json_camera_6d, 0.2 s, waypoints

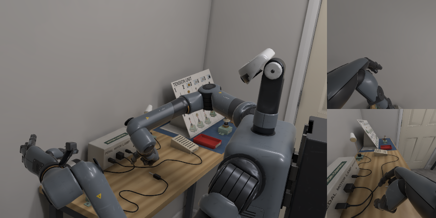R -100 209 1675, -53 56 63, 76 -2 65, 21, tips 16 21 124, 26 72 125, 6 44 74, -13 40 65. L -298 101 1114, 14 -20 97, 97 21 -10, 96, tips 17 13 122, 29 -106 123, 6 -107 125, -18 -107 121. Base. Camera 866, 9 -93 -35
{"right": {"position": [-0.100, 0.209, 1.675], "rotation": [-0.382, -0.825, 0.416, 0.759, -0.023, 0.651], "gripper": 0.021, "thumb": [0.016, 0.021, 0.124], "index": [0.026, 0.072, 0.125], "middle": [0.006, 0.044, 0.074], "ring": [-0.013, 0.040, 0.065]}, "left": {"position": [-0.298, 0.101, 1.114], "rotation": [0.183, -0.958, -0.223, 0.972, 0.209, -0.102], "gripper": 0.096, "thumb": [0.017, 0.013, 0.122], "index": [0.029, -0.106, 0.123], "middle": [0.006, -0.107, 0.125], "ring": [-0.018, -0.107, 0.121]}, "base": [0.000, 0.000, 0.000]}

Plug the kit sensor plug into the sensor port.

{"right": {"position": [-0.055, 0.231, 1.668], "rotation": [-0.382, -0.823, 0.420, 0.763, -0.025, 0.646], "gripper": 0.021, "thumb": [0.016, 0.021, 0.124], "index": [0.026, 0.072, 0.125], "middle": [0.006, 0.044, 0.075], "ring": [-0.013, 0.040, 0.066]}, "left": {"position": [-0.298, 0.101, 1.113], "rotation": [0.183, -0.958, -0.223, 0.973, 0.209, -0.101], "gripper": 0.096, "thumb": [0.017, 0.013, 0.122], "index": [0.029, -0.106, 0.124], "middle": [0.006, -0.107, 0.125], "ring": [-0.018, -0.107, 0.121]}, "base": [0.000, 0.000, 0.000]}
